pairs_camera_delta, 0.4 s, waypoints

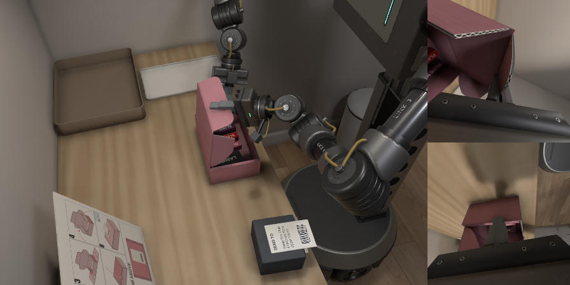R 42 -124 1277, -10 95 30, 98 4 19, 0. L 4 -97 1067, -91 -5 41, -31 -57 -76, 2. Camera 1770, -3 -65 -76

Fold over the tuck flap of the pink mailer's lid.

R: position x=+0 y=+2 z=+4 rotation rx=+0.6 ry=+0.4 rz=-0.7 | L: position x=+0 y=+4 z=+7 rotation rx=-4.2 ry=-14.5 rz=+11.9 grip=-2
